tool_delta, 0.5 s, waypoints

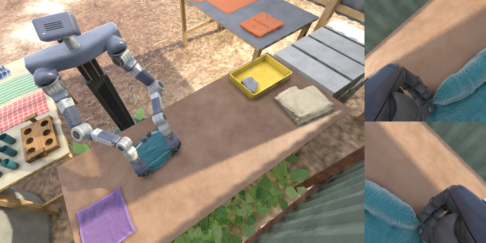R -327 1129 376, 0 100 1, 61 1 -79, 2, tips 15 42 122, 21 59 125, 4 58 125, -12 54 122, -28 56 110. L -164 1129 509, 1 100 -2, -58 2 81, 0, tips 16 -42 122, 21 -57 125, 4 -56 124, -13 -52 122, -27 -54 109. Base. Camera 1959, -8 84 54, 100 9 0

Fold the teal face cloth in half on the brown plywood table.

R500496478500500500498t501508497i499492498m500498499r500500500l500500500 L499503479500500500500t500492497i499508497m499502499r500500500l500500500
